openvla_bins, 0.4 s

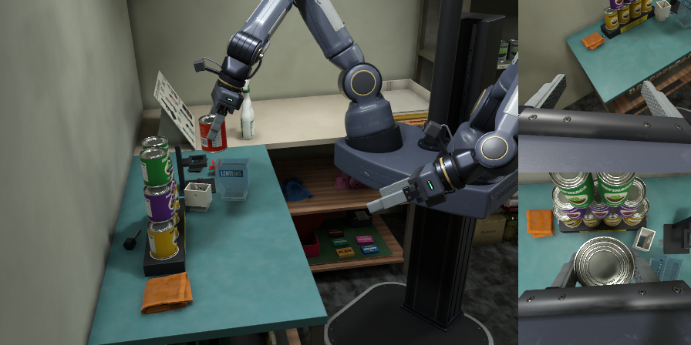R -125 -110 1269, -41 85 33, -18 -43 88, 67. L 238 52 963, -81 38 46, 42 -19 89, 110. Base. Camera 766, -4 -90 -44

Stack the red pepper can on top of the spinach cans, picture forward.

111 115 116 130 179 154 132 128 128 128 128 128 128 255 128 128 128
